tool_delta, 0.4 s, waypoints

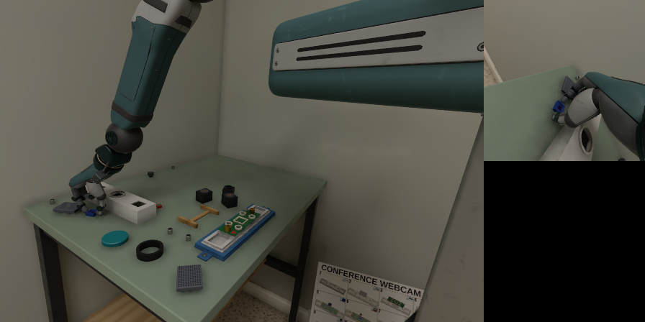R -363 318 577, 2 99 14, -98 0 19, 15, tips 16 27 125, 15 69 126, 7 45 65. Base. Camera 1133, 2 26 96, 100 -8 0

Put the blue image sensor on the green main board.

R500503502498494492499t500500499i500499499m500500500 B500500500
